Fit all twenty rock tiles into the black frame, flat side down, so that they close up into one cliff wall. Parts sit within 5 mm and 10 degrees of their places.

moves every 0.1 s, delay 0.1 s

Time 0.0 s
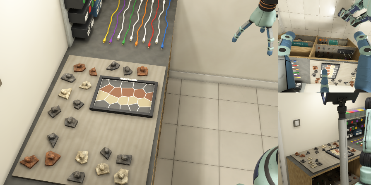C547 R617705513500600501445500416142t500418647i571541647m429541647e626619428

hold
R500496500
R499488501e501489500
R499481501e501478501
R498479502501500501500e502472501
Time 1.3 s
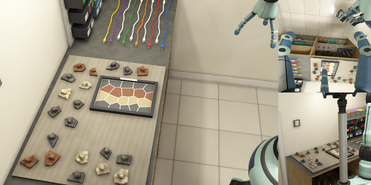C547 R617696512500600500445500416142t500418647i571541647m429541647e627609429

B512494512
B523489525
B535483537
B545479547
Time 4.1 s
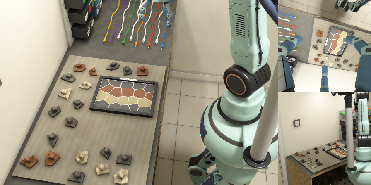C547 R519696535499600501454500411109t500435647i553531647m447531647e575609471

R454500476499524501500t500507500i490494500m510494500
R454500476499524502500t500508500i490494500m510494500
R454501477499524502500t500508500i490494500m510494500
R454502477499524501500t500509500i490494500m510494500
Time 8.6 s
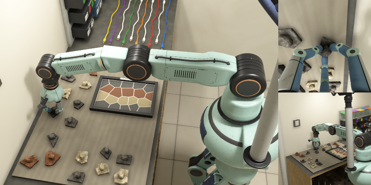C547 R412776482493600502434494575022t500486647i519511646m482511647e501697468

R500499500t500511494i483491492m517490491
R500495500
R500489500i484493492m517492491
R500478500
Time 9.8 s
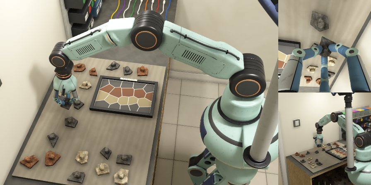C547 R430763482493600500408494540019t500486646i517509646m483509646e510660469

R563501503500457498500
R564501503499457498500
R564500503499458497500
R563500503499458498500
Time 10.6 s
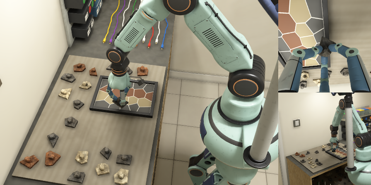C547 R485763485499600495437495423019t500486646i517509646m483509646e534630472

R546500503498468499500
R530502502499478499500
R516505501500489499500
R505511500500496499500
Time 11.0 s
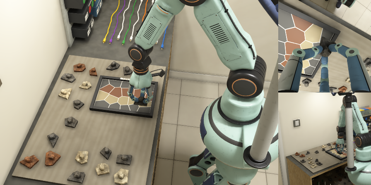C547 R505763486502600493478494403019t500486646i517510646m483510646e542624474

R501516500
R500514500
R500509500
R500504500
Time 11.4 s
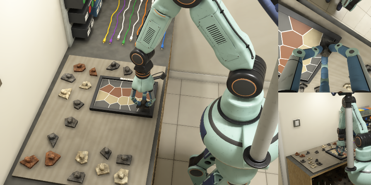C547 R507769486503600493482494402019t500486646i517510646m483510646e538627476

hold
Rt500510495i483494492
hold
hold
R500501499500501501500
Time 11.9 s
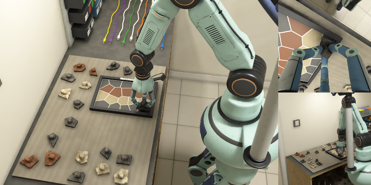C547 R507770486503600493481494402019t500486646i517510646m483510646e538628476

R500503499499502503500
R501505500
R501505501
R500505500
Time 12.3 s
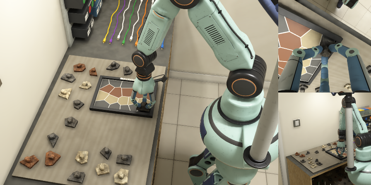C547 R507771486501600492480493402019t500486646i517510646m483510646e537628476

R499505500
R500504499
R502504498
R502503498
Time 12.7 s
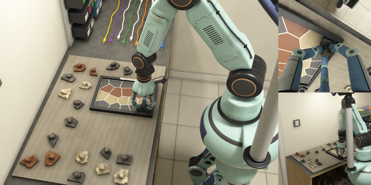C547 R507773485500600492480493402019t500486646i517510646m483510646e536630477

R501502499
hold
Rt500509496i482495492
R500500500
hold
Rt500508496i485495493m516494492
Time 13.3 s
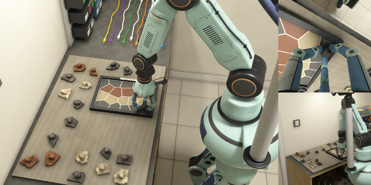C547 R507774485500600492480493402019t500486646i517510646m483510646e535630477

Rt500503498i494498497m507497497
R500501500t500499500i501500500m499500500
Rt500497500i502501500m498501500
Rt500495500i504502500m496502500
R500497500t500485500i510506500m490506500
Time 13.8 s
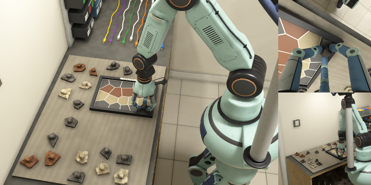C547 R507774485500600492480493402022t500485646i519511646m482510646e535630477

R500492500i510506500m488507500
R500484499t500490501i505503501m493504501
R500477497i500501501m499501501
R497480488501502500500m502499500
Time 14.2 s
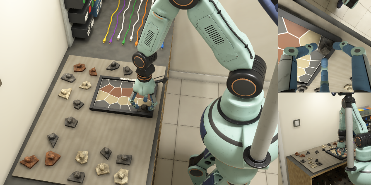C547 R507771485500600492480493402046t500471646i528516646m472516646e538628476

R494489475501503500500
R490496460501505499500
R486499447501507499500
R485500441502507500500
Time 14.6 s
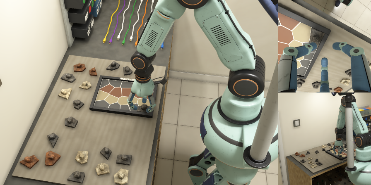C547 R505765474501600494475494403044t500470647i526515647m474515646e541624468

R484500438502507500500
R484500438501508500500
R484500438501508500500
R485500438501508500500
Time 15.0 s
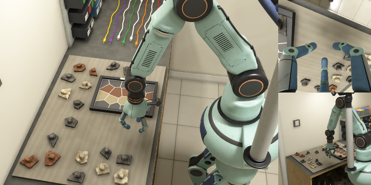C547 R498765448500600497465498407044t500470647i526515647m474515646e538625453

R485500439501508500500
R485501439501507500500
R485501440501507501500
R487501449500506501500
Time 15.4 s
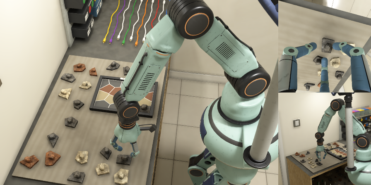C547 R491765421500600500454500411044t500470647i526515647m474515646e535629438

R490501461500505500500
R494506477500503500500
R497510491
R499510498
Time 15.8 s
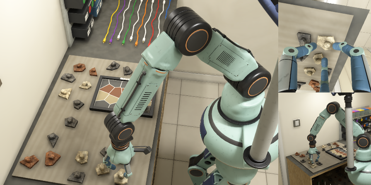C547 R487766404500600502448502415044t500470647i526515647m474515646e533634429

R499507500
hold
R500501500
hold
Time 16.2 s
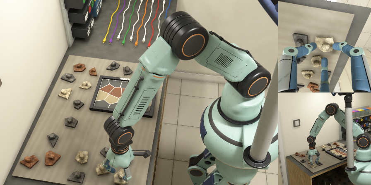C547 R486769403500600501448501415044t500470647i526515647m474515646e531636428

hold
R500504499499501500500t500504500i496497500m503499500
R500508499499502500500t500505500i495497500m504498500
R500513499499502501500t500505500i495497500
R500515499t500505500i495497500m504498500
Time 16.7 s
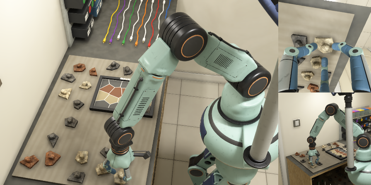C547 R486771403500600500446500416039t500473647i523514647m476514646e530637427

R500512499t500505500i495497500m504498500
R500506500t500505500i495497500m504498500
Rt500505500i495497500m504498500
Rt500505500i495497500m504497500
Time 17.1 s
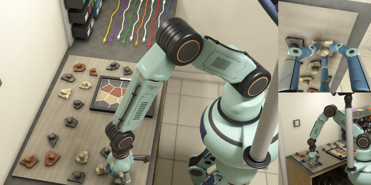C547 R486776403499600500446499416027t500479647i518511647m480512646e528640426

Rt500505500i495497500m504497500
Rt500505500i497498499m500499500
Rt500503499i496497498m503498499
Rt500507496i489494494m510495495
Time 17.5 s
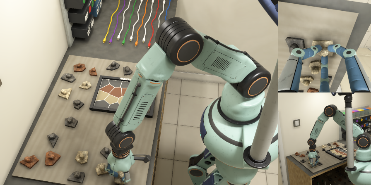C547 R486776403499600500446499416020t500483647i515509648m482510647e528640426

Rt500511493i484491490m517491491
Rt500512493i483490489m518490490
Ri483491490
Rt500511495m517491491
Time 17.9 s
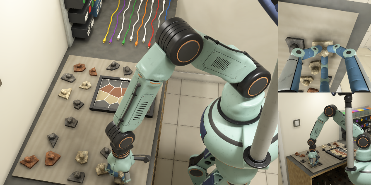C547 R486776403499600500446499416017t500485646i513507646m483510646e528640426

hold
R500496500
R500489500
R500478500
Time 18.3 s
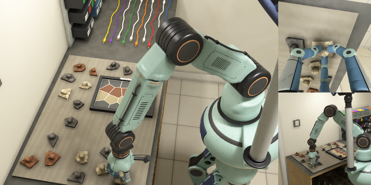C547 R486776403499600500446499416017t500485646i513507646m483509646e528640426

R500470501500501500500
R502474507500504500500
R504482516500508499500
R507491532500515499500
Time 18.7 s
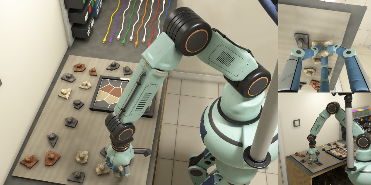C547 R486765404499600500444499417017t500485646i513507646m483509646e534633430

R509497546500521500500
R512500555500525500500i483493491
R514500560500528500500
R513500560501528500500
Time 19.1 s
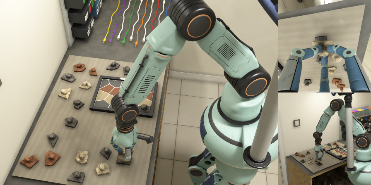C547 R491763422499600499422499437017t500485646i513507646m483509646e536628440

R513499561501529500500
R514500561501529500500
R514500562501529500500
R513500561500529500500
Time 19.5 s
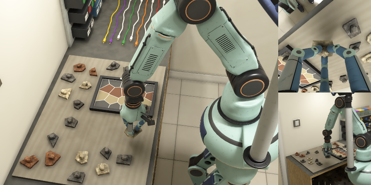C547 R497763449499600500403499476017t500485646i513508646m483509646e539624453

R513499560500529500500
R513500561501529500500
R512500559501527500500
R511500551501524500500m518492491
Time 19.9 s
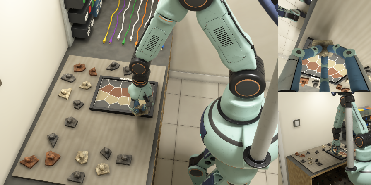C547 R503763476498600500402498520017t500485646i513508646m483509646e542622467

R509500543501520500500
R505503525501512500500
R502506512501506499500
R500511504
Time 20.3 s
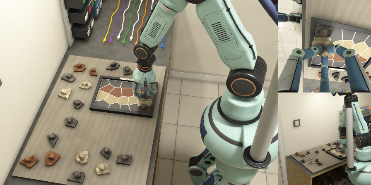C547 R507763494498600500412498547017t500485646i513508646m483510646e544623476

R500515501
R500514500
R500508499
R500503499
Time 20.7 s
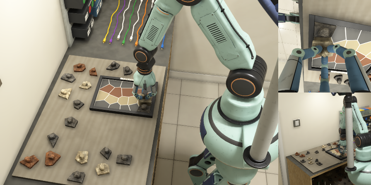C547 R507769495499600501413499549017t500485646i513508646m483510646e540627478

hold
hold
Ri482494491m518491490
R499502501500500501500
R499504501500500502500
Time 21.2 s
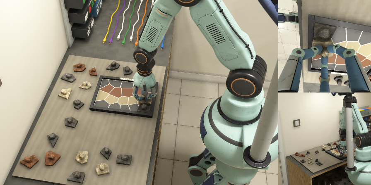C547 R507770495499600501413498549017t500485646i513508647m483510646e539627478

R500505501
R501505500
R500506500
R500505500
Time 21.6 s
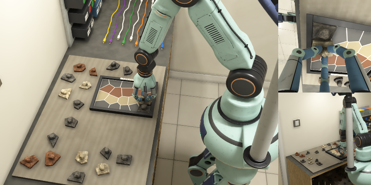C547 R507772495497600501413497549017t500485646i513508647m483510646e538628479

R501504499
R502503498
R502503498
R501502499
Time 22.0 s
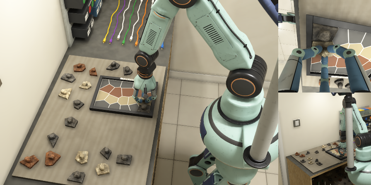C547 R507774494497600501413497549017t500485646i513508647m483510646e537630479

R500501500m518492490
hold
hold
R500500500
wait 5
R500501500t500505498i491496496m510496496
Rt500499500i499500500m501500500
Rt500498500i502501500m498501500
Rt500496500i503502500m497502500
R500497500t500489500i511506500m491505500
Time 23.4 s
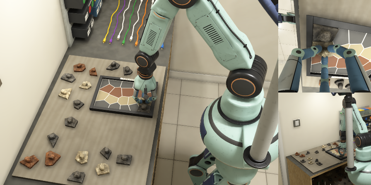C547 R507774494497600501413497549020t500484646i515509647m482511647e536630480

R500491500t500487501i514508500m489507500
R500483500i511506499m493504500
R498477502500502500500i505502499m498501500
R490481508500506500500
